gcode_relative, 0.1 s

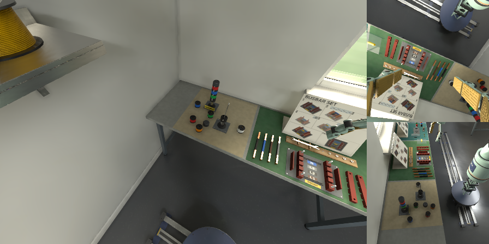R 631 -186 405, 22 10 -97, -29 96 4, 166. Camera 47 247 873, 56 31 -77, 48 -87 0

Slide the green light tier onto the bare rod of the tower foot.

G91 G1 X6.7 Y21.4 Z-5.8 A-0.5 B-0.2 C2.9 S126.2
